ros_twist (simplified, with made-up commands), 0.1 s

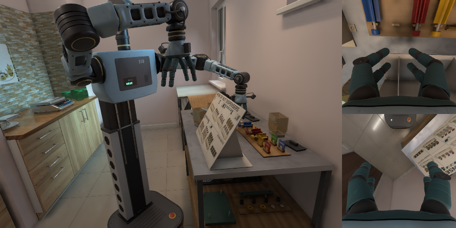R 412 -18 410, 0 0 -100, 0 100 0, 112, tips 19 -66 131, 19 66 131, -19 66 131, -19 -66 131. L 420 482 125, -5 -4 -100, 71 -70 -1, 38, tips 19 27 131, 19 -27 131, -19 -27 131, -19 27 131. Base. Camera 847 -518 494, -67 68 -30, 73 68 -9

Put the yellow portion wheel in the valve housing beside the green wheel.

right_twist: {linear: {x: 0.000, y: 0.000, z: 0.000}, angular: {x: 0.00, y: 0.00, z: 0.00}}
right_gripper: {position: 0.112}
right_thumb: {thumb_x: 0.000, thumb_y: 0.000, thumb_z: 0.000}
right_index: {index_x: 0.000, index_y: 0.000, index_z: 0.000}
right_middle: {middle_x: 0.000, middle_y: 0.000, middle_z: 0.000}
right_ring: {ring_x: 0.000, ring_y: 0.000, ring_z: 0.000}
left_twist: {linear: {x: 0.161, y: -0.122, z: -0.091}, angular: {x: 0.06, y: -0.02, z: 0.03}}
left_gripper: {position: 0.038}
left_thumb: {thumb_x: 0.000, thumb_y: 0.000, thumb_z: 0.000}
left_index: {index_x: 0.000, index_y: 0.000, index_z: 0.000}
left_middle: {middle_x: 0.000, middle_y: 0.000, middle_z: 0.000}
left_ring: {ring_x: 0.000, ring_y: 0.000, ring_z: 0.000}
cmd_vel: {linear: {x: 0.000, y: 0.000}, angular: {z: 0.00}}
